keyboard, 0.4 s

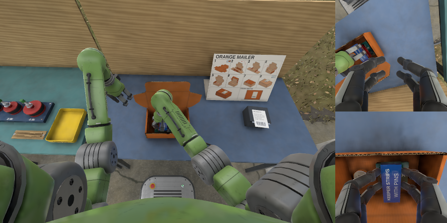R -24 746 339, 0 100 0, -100 0 -1, 43, tips 19 -29 146, 18 30 147, -18 30 147, -18 -29 147. L -219 566 393, 10 99 10, -89 4 46, 26, tips 18 21 146, 18 -21 147, -18 -21 147, -18 21 147. Base. Head 0 60. Camera 1597, 0 87 50, 100 0 0

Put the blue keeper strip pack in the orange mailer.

R> d48 r56 s5 q4 z16 thumb 0 -9 1 index 0 8 0 middle 0 8 0 ring 0 -9 0
